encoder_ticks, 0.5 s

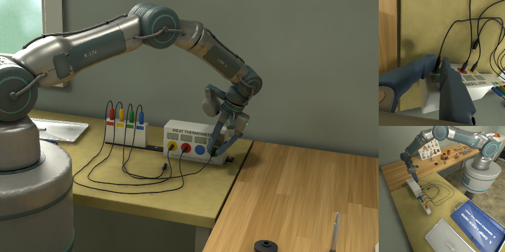R joints 18 68 57 18 68 -48, 689 -138 928, -12 34 -93, -35 87 36, 13. Torso joints 310. Base. Camera -741 -1085 1636, 76 55 -35, 60 -80 4
2250,2825,2701,2250,2825,1500,13,310,0,0,2048

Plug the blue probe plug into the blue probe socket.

2197,2700,2931,2199,2643,1552,6,310,0,0,2048
